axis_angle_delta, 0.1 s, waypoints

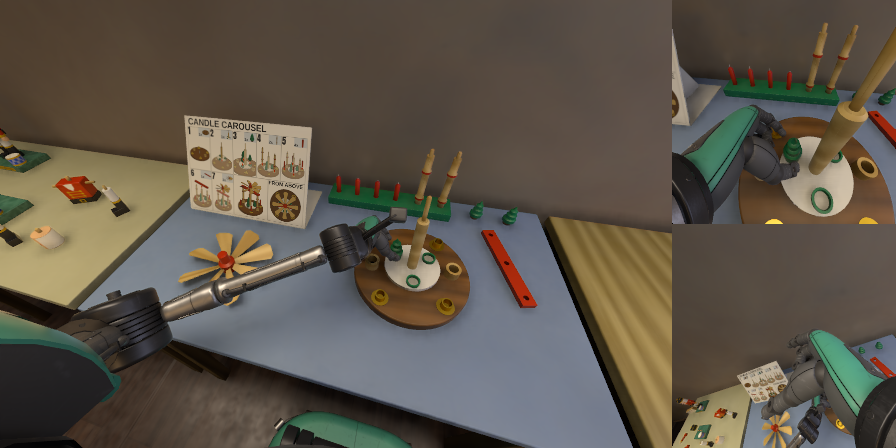R 400 -52 589, 21 91 -35, 96 -26 -11, 72, tips 15 -12 123, 15 105 124, 6 44 75, -10 40 66, -21 39 60. L 508 0 77, 22 -58 -79, -93 -37 2, 31, tips 16 -15 124, 15 -77 125, 6 -44 68, -10 -42 59, -22 -40 53. Base. Head 15 41. Camera 126 21 538, 66 19 -72, 25 -97 -3

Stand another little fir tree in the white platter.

right position: 0.0 0.1 0.0; rotation: 0.11 0.39 -0.91 0.2; gripper: 7.2; thumb: 0.0 0.0 0.0; index: 0.0 0.0 0.1; middle: 0.0 0.0 0.1; ring: 0.0 0.0 0.1; little: 0.0 0.0 0.0
left position: -0.4 1.7 2.7; rotation: 0.67 0.53 0.52 0.1; gripper: 3.0; thumb: -0.1 -0.2 0.0; index: -0.1 -0.1 0.1; middle: 0.0 0.0 0.5; ring: 0.0 0.3 0.4; little: 0.1 0.1 0.6
base: 0.0 0.0 0.0
head: 0.3 -0.9
